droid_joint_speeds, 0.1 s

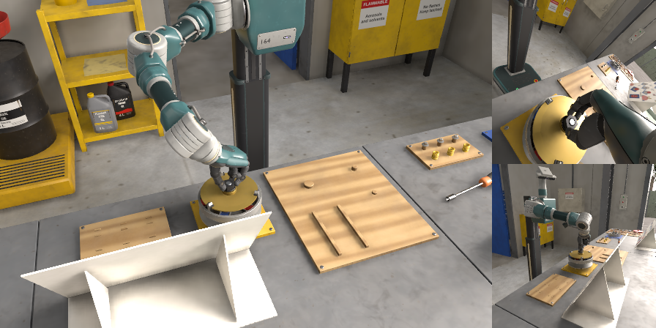R joints 93 51 -103 58 -47 90 75, 561 -314 985, -1 -1 -100, -31 95 -1, 20, tips 14 30 124, 25 65 125, 6 65 125, -10 43 56, -22 42 51. Torso joints 724. Base. Camera 1333 -544 1670, -74 27 -62, 36 93 -3

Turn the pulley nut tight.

[0.03, 0.21, 0.00, 0.30, -0.04, -0.40, 0.51, 0.80, -0.011, -0.052, 0.011, 0.007, 0.033, 0.006, 0.003, 0.036, 0.006, 0.000, 0.000, 0.000, 0.000, 0.000, 0.000, 0.000, 0.000, 0.000, 0.00]
